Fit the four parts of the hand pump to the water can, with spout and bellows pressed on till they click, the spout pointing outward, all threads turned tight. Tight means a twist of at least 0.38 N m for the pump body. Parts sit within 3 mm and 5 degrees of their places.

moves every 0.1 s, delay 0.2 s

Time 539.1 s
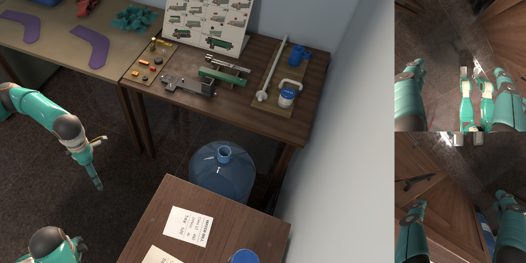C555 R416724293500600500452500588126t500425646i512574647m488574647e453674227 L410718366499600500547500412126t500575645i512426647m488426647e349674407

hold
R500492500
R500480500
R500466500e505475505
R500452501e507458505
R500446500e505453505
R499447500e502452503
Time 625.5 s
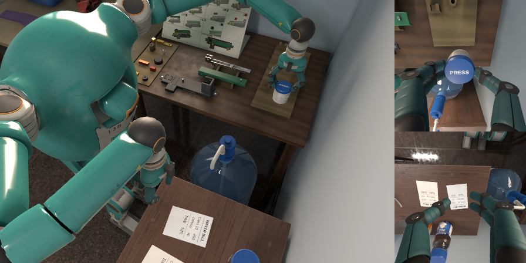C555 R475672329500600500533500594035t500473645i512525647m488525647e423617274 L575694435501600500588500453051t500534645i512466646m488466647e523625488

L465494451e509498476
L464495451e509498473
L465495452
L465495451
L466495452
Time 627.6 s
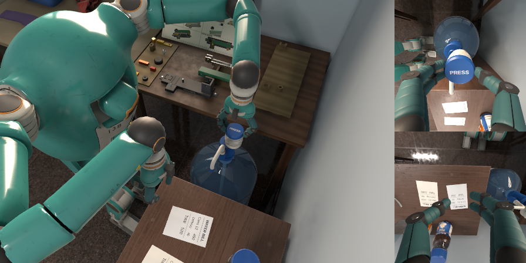C555 R475672329500600500533500594035t500473645i512525647m488525647e423617274 L527688385499600500589500454051t500534645i512466646m488466647e530626459

L497513504
L500512501500500501500
L500510500
hold
hold
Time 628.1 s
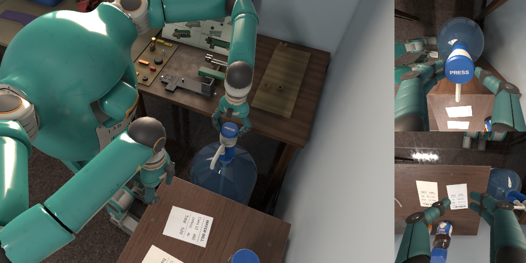C555 R475672329500600500533500594035t500473645i512525647m488525647e422617274 L524693389498600500589502454051t500534645i512466646m488466647e530627463

hold
L501502500
L501505500
L500507500
L500509500
L500510500
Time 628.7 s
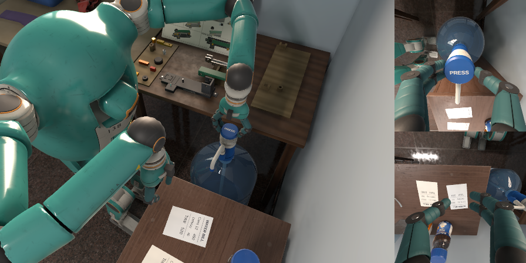C555 R475672329500600500533500594035t500473645i512525647m488525647e422617274 L524695389498600500589501454051t500534645i512466646m488466647e530628463

L500512500
hold
hold
L500507500
L500503500
L500500500
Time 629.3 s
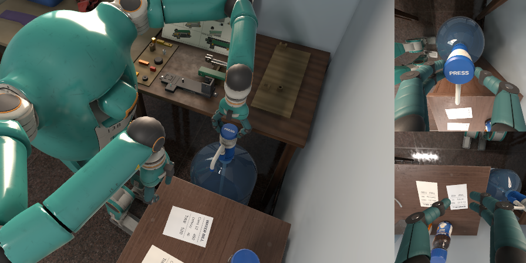C555 R474672329500600500533500594035t500473645i512525647m488525647e423617274 L524695389498600499589501454050t500533645i512466646m488466646e530629463

L500498500
hold
hold
hold
hold
hold
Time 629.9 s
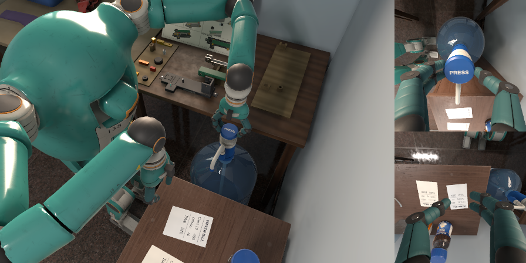C555 R475672329500600500533500594035t500473645i512525647m488525647e422617274 L524695389498600500589502454051t500533645i512466646m488466647e530629463

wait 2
Lt500486497i500511498m500511498
L500500500t500501500i500501500m500501500
Lt500501500i500499500m500499500
Lt500502500i500498500m500498500
Lt500503500i500497500m500496500
L500499500t500508500i500492500m500492500
L500489500t500515500i500484500m500486500
L500479502i500488500m500489500
L500474508
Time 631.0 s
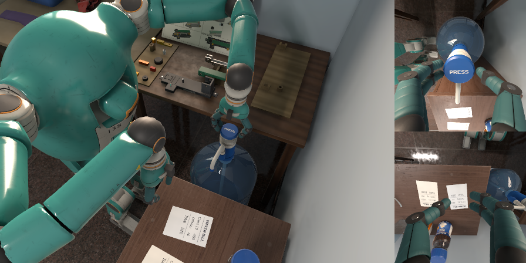C555 R475672329500600500533500594035t500473645i512525647m488525647e422617274 L524694389498600500589502454061t500539645i512461646m488460647e530628463

L501474516
L505478531
L507483546
L507485556
L507485558e473481556
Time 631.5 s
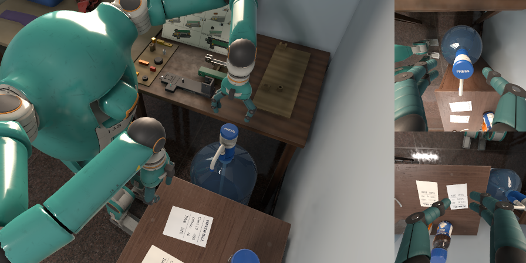C555 R475672329500600500533500594035t500473645i512525647m488525647e422617274 L526681399498600499589501454085t500551645i512449646m488450647e528622472

L507486554
L506488548
L505492536
L504494523
L502497511
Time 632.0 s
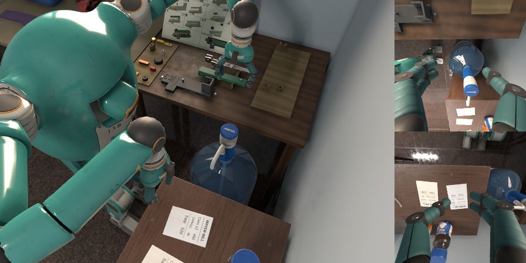C555 R475672329500600500533500594035t500473645i512525647m488525647e422617274 L529674426498600499589501454085t500551645i512449646m488450647e513613499

hold
hold
hold
hold
hold
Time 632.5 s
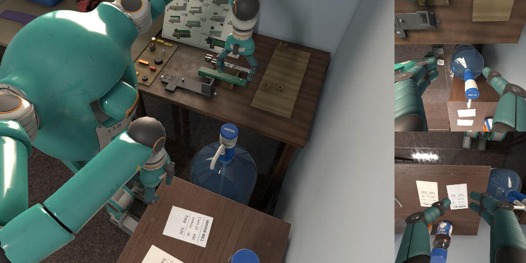C555 R475672329500600500533500594035t500473645i512525647m488525647e422617274 L530672432498600500589502454085t500551645i512449646m488450647e509611504

hold
hold
hold
hold
hold
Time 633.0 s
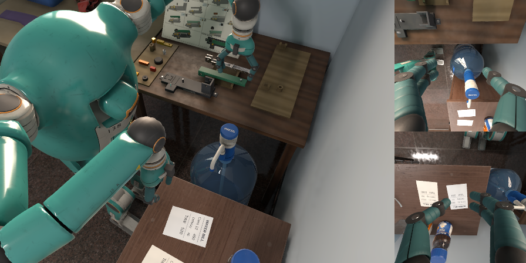C555 R475672329500600500533500594035t500473645i512525647m488525647e422617274 L530672432498600500589502454085t500551645i512449646m488450647e509611504

hold
hold
hold
hold
hold
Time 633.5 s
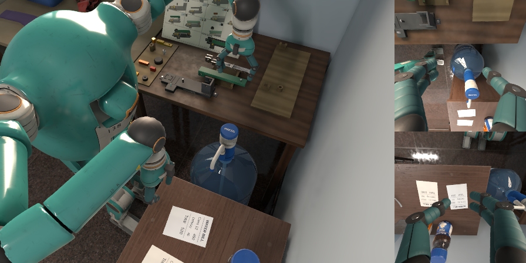C555 R475672329500600500533500594035t500473645i512525647m488525647e422617274 L530672432498600500589502454085t500551645i512449646m488450647e509611504

done
